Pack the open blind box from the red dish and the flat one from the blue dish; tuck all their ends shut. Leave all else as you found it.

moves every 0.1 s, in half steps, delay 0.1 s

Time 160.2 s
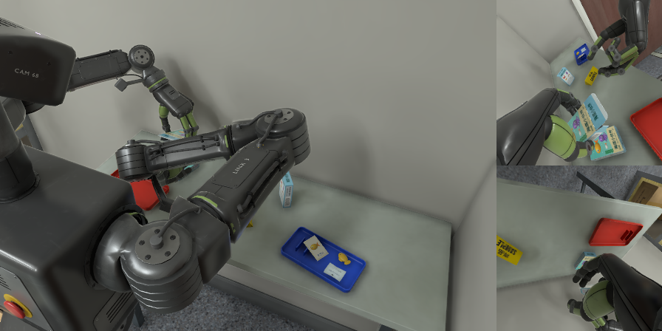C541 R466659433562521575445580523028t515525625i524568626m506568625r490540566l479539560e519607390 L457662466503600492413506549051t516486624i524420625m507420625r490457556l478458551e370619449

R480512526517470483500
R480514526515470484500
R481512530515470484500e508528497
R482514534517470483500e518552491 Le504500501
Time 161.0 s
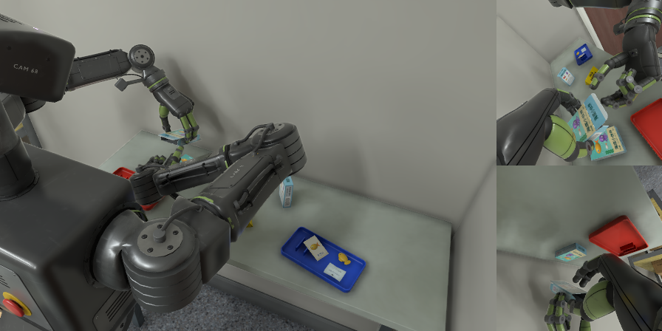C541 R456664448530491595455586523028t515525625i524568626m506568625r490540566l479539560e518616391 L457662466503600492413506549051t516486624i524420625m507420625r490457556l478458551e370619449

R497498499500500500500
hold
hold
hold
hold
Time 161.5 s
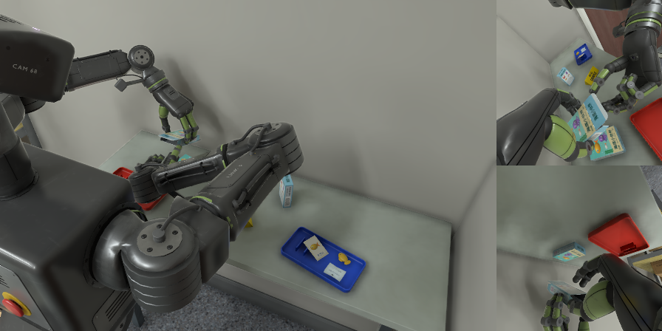C541 R455665450530491595455586522028t515525625i524568626m506568625r490540566l479539560e517616392 L457662466503600492413506549051t516486624i524420625m507420625r490457556l478458551e370619449

R504498499 L503498497t500483498
hold
hold
hold
R510498503503500503500
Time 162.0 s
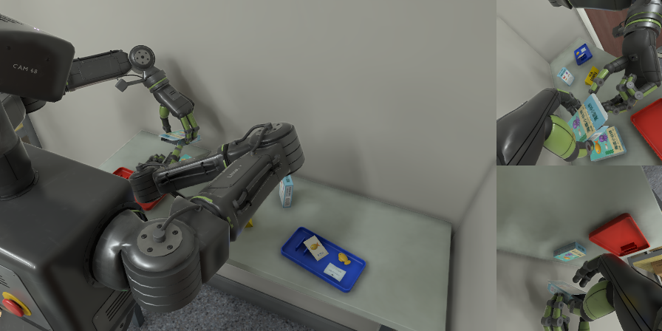C541 R456665450530491595455586522028t515525625i524568626m506568625r490540566l479539560e517616392 L457662466503600492413506549051t515486624i524420625m507420625r490457556l478458551e370619449

R515500507504498505500
R507500508
R492498507501500502500
R481498507
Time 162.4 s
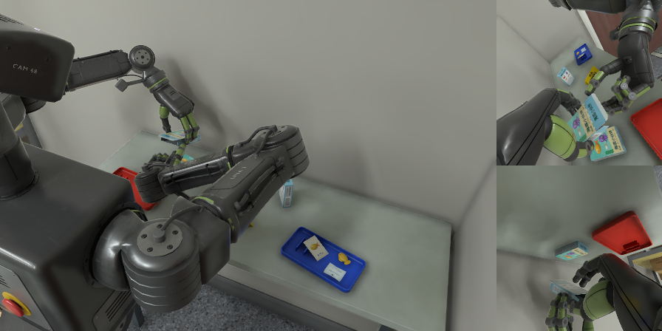C541 R458665451529490595453585524028t515525625i524568626m506568625r490540566l479539560e519616390 L457662466503600492413506549051t515486624i524420625m507420625r490457556l478458551e370619449

R479498506
R481496507
R484498508
R487500511
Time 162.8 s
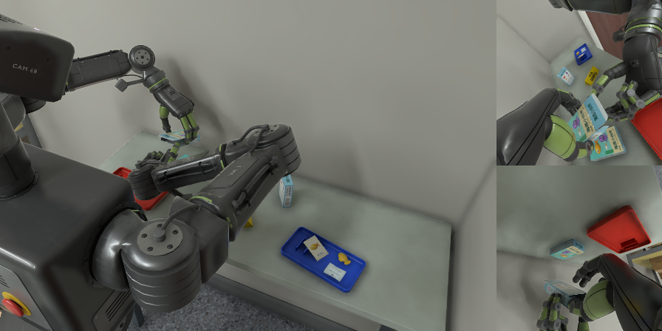C541 R453665453530490595453585524028t515525625i524568626m506568625r490540566l479539560e515617392 L457662466503600492413506549051t515486624i524420625m507420625r490457556l478458551e370619449

R495502515
R501504515
R505504513
hold
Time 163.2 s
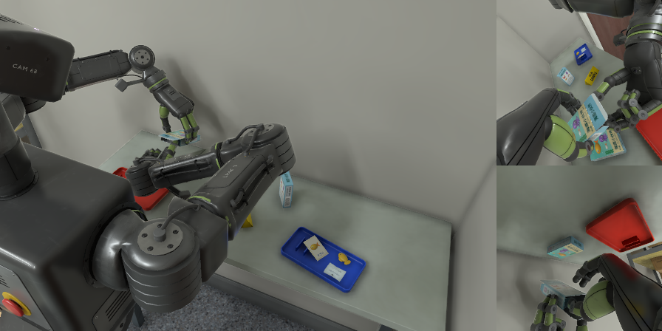C541 R452666457530490595453585524028t515525625i524568626m506568625r490540566l479539560e513618394 L457662466503600492413506549051t515486624i524420625m507420625r490457556l478458551e370619449

R501498496
R496496489
R496494489
R497494491
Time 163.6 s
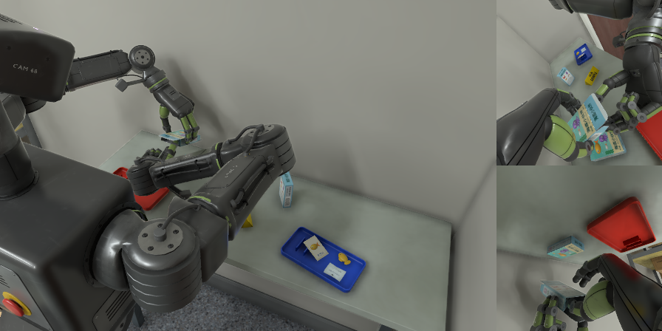C541 R452666457529490595453585524028t515525625i524568626m506568625r490540566l479539560e513618394 L457662466503600492413506549051t515486624i524420625m507420625r490457556l478458551e370619449

R494496489
R481496488
R466494489
R451492501
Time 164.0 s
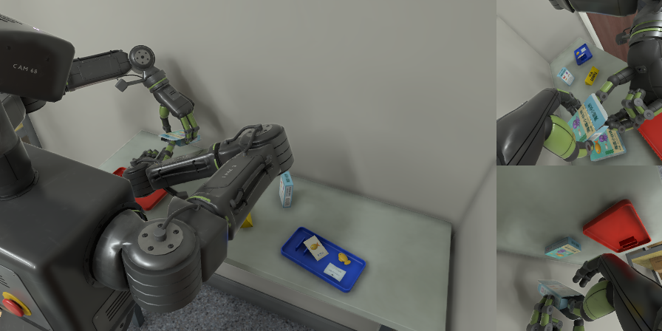C541 R449666455529490595452585524028t515525625i524568626m506568625r490540566l479539560e512619394 L457662466503600492413506549051t515486624i524420625m507420625r490457556l478458551e370619449

R444494516
R451498524
R465500527e475528507
R485500524e491534499
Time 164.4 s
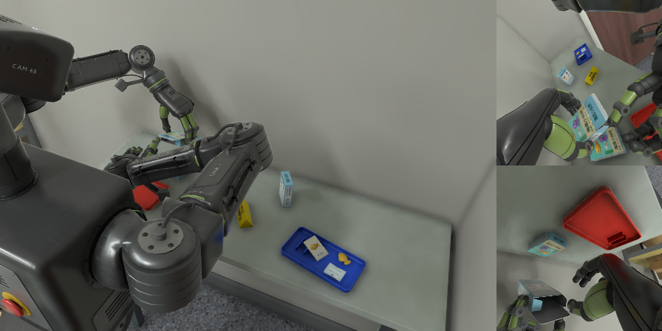C541 R438665458530490595453585524028t515525625i524568626m506568625r490540566l479539560e502620398 L457662466503600492413506549051t515486624i524420625m507420625r490457556l478458551e370619449

R502500518e502528495
R513498506e514514493
R517500494e518512491
R516496486e520510491
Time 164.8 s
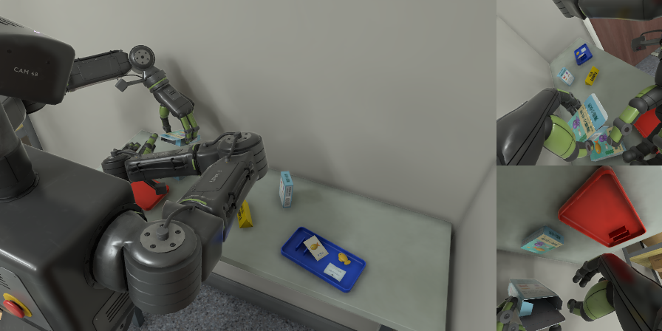C541 R437666463530490595453585524028t515525625i524568626m506568625r490540566l479539560e502626398 L457662466503600492413506549051t515486624i524420625m507420625r490457556l478458551e370619449

R518496485e518506491
R519496487e521496493
R519498489
R519500493
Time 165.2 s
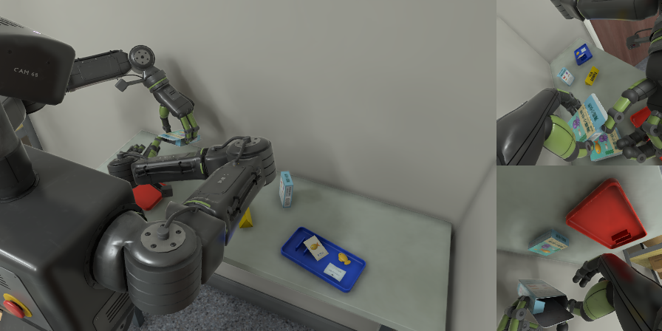C541 R441665460530490595452585524028t515525625i524568626m506568625r490540566l479539560e506627396 L457662466503600492413506549051t515486624i524420625m507420625r490457556l478458551e370619449

R521502499
R517504507
R512504510
hold
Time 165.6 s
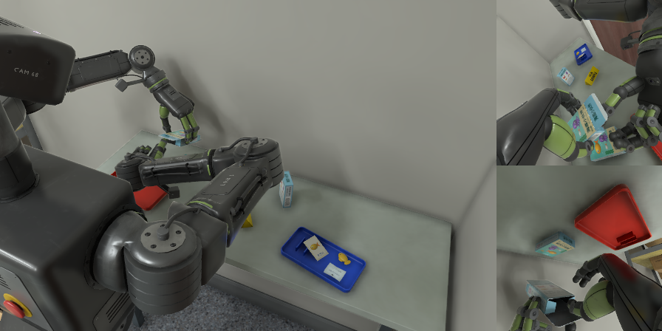C541 R445666461529490595452585524028t515525625i524568626m506568625r490540566l479539560e509627394 L457662466503600492413506549051t515486624i524420625m507420625r490457556l478458551e370619449

R501498496
R497496491
R496494489
R496494489
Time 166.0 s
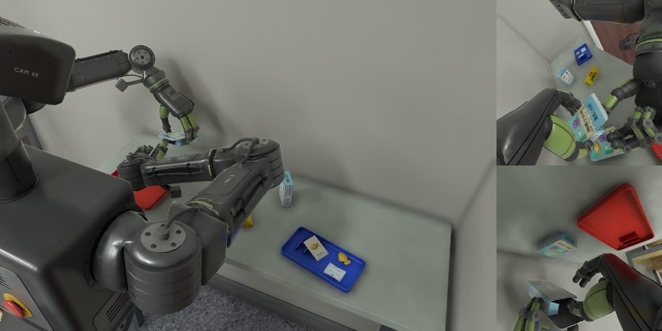C541 R445666461530490595453585524028t515525625i524568626m506568625r490540566l479539560e509627394 L457662466503600492413506549051t515486624i524420625m507420625r490457556l478458551e370619449

R498494488t500506500i500494500m500495500
R500494481
R504494475t500506499i500493499m500495500
R501492474i500498499m500499500
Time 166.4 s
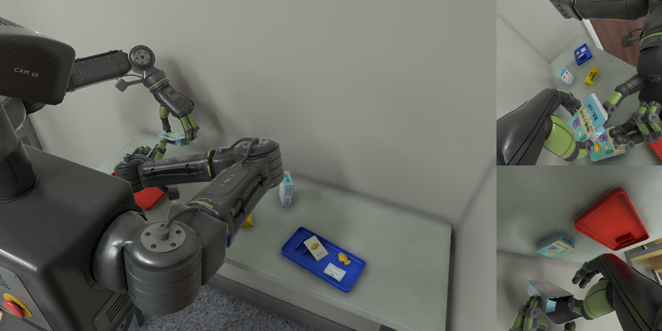C541 R445665458529490595452585524019t515530625i524563626m506564625r490540566l479539560e510627394 L457662466503600492413506549051t515486624i524420625m507420625r490457556l478458551e370619449

R500490477t501509498i499495499m500496499r500500498l500500499
R499490485t500502500i500499500m500498500r500500499
Rt501509497i499496499m500495498r500500499
R499498498t500497500i501501500m500501500r500500501
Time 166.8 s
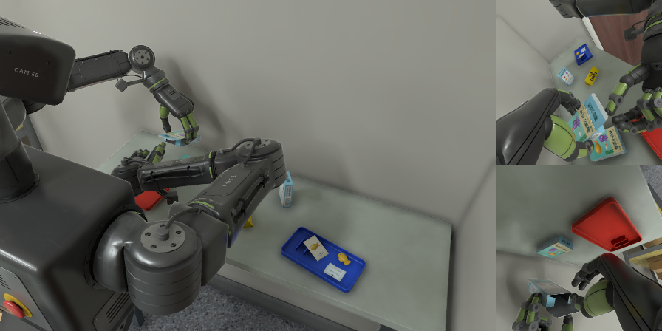C541 R445664454530490595452585524009t515536624i523559625m506561625r490540565l478539559e510627394 L457662466503600492413506549051t515486624i524420625m507420625r490457556l478458551e370619449

Rt500497501m500500501
Ri501502501 Lt502483498i499506500
hold
R505478485
